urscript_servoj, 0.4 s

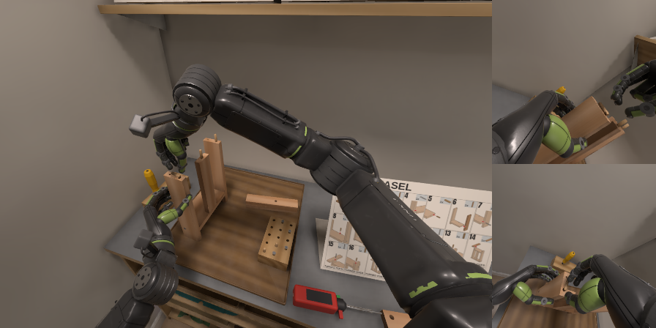R joints 86 11 -61 88 64 -86 29, 517 63 329, 0 -1 -100, 75 66 0, 17, tips 15 31 124, 24 63 125, 6 63 125, -10 41 66, -21 39 59. L joints 14 23 -43 119 133 55 -26, 524 81 226, 80 -61 0, -61 -80 -1, 53, tips 15 -13 124, 20 -81 125, 4 -81 125, -12 -81 122, -27 -76 109. Torso joints 449. Base. Head -13 38. Camera 107 -19 631, 77 -17 -61, -22 -98 0
servoj([1.4924, 0.1871, -1.0685, 1.5304, 1.1173, -1.5010, 0.5030]) # right
rq_move(209) # right
set_thumb([0.015, 0.031, 0.124]) # right
set_index([0.024, 0.063, 0.125]) # right
set_middle([0.006, 0.063, 0.125]) # right
set_ring([-0.010, 0.041, 0.066]) # right
set_little([-0.021, 0.039, 0.059]) # right
servoj([0.2379, 0.3986, -0.7452, 2.0788, 2.3299, 0.9544, -0.4601]) # left
rq_move(114) # left
set_thumb([0.015, -0.013, 0.124]) # left
set_index([0.020, -0.081, 0.125]) # left
set_middle([0.004, -0.081, 0.125]) # left
set_ring([-0.012, -0.081, 0.122]) # left
set_little([-0.027, -0.076, 0.109]) # left
set_torso([0.449])
set_base([0.000, 0.000, 0.0000])
set_head([-0.2222, 0.6586])

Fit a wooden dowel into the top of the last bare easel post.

servoj([1.5134, 0.1768, -1.0575, 1.5121, 1.1295, -1.5165, 0.4971]) # right
rq_move(208) # right
set_middle([0.006, 0.064, 0.125]) # right
servoj([0.2384, 0.4012, -0.7447, 2.0793, 2.3352, 0.9525, -0.4603]) # left
rq_move(152) # left
set_thumb([0.016, -0.065, 0.104]) # left
set_index([0.020, -0.049, 0.116]) # left
set_middle([0.004, -0.064, 0.121]) # left
set_ring([-0.012, -0.073, 0.121]) # left
set_base([0.000, 0.000, 0.0002])
